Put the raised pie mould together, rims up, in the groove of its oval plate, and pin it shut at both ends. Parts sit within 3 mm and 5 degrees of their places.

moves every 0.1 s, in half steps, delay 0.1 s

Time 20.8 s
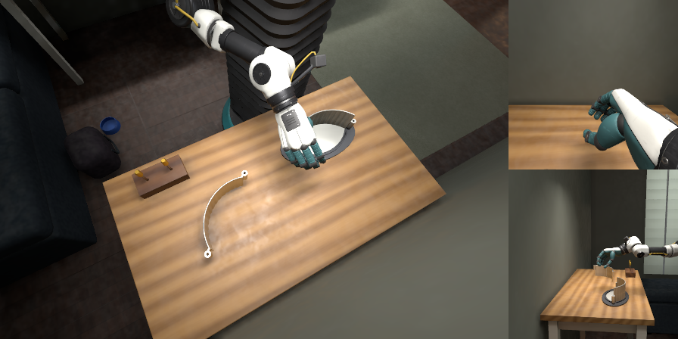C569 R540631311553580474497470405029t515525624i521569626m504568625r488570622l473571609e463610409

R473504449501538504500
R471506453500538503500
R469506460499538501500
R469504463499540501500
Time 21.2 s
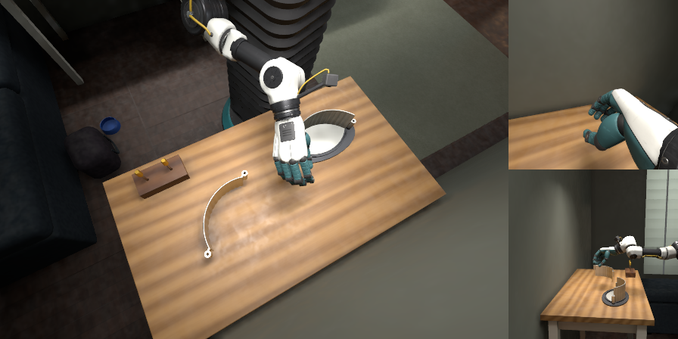C569 R533631300542581460471471409029t515525624i521569626m504568625r488570622l473571609e472612406

R466504466499540501500
R465504470497538500500
R463504474499538499500
R461506478497538497500
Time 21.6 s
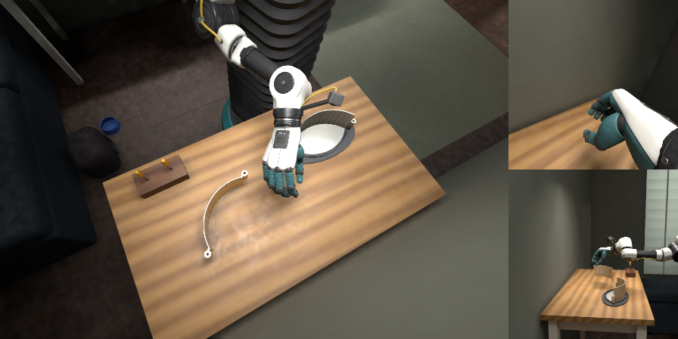C569 R525632293530581449446470421029t515525624i521569626m504568625r488570622l473571609e479613403

R461504481497538497500
R458504484497538497500
R455504487496538496500
R455506489497538494500
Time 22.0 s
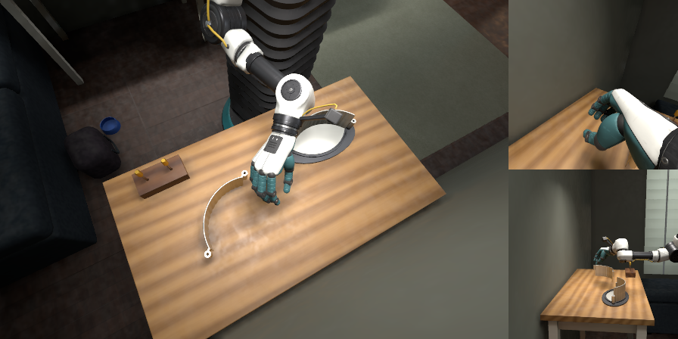C569 R515633289517579441426471440029t515525624i521569626m504568625r488570622l473571609e483613400

R454506494497538494500
R453504496496538493500
R452504501496538493500
R450504502496538493500
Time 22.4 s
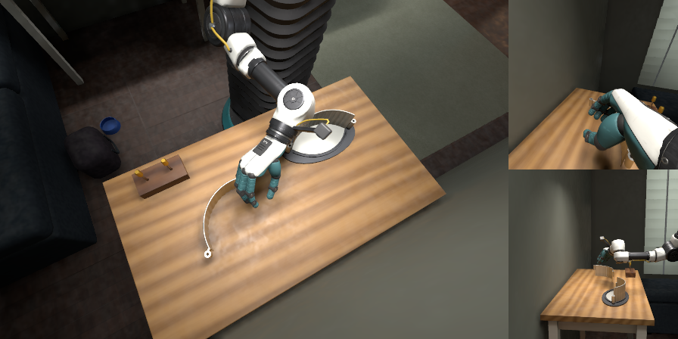C569 R504634287504577436410474464029t515525624i521569626m504568625r488570622l473571609e485611396

R449506506496538493500
R450506508495538491500
R447504510496536490500
R446506515496536490500
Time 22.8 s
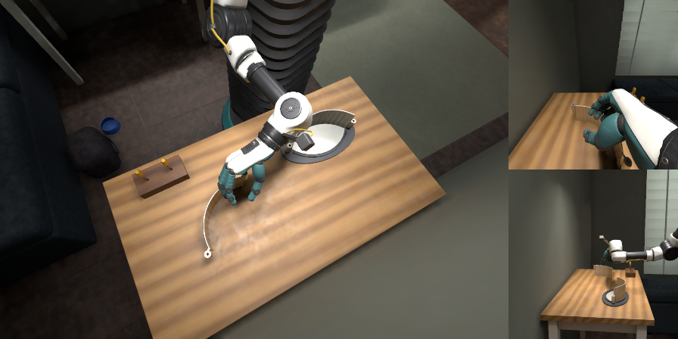C569 R493635288491575435402480491029t515525624i521569626m504568625r488570622l473571609e485610393

R443508517496536490500
R444510519495536488500
R451510518496530490500
R461512517498524491500
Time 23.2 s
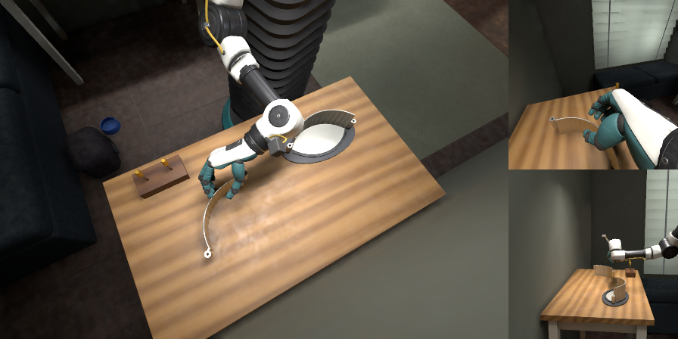C569 R480636291481574436402488516029t515525624i521569626m504568625r488570622l473571609e482608391

R473512512499518496500
R483510508499510499500
R493510504499506499500
R497506503
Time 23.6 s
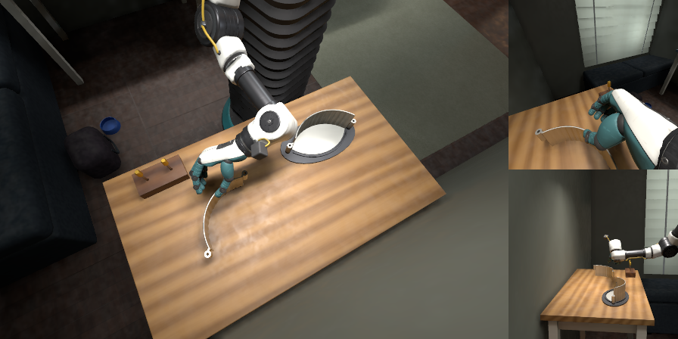C569 R475639293477574437404491525029t515525624i521569626m504568625r488570622l473571609e481607390

R500504500
hold
hold
hold
R502512496
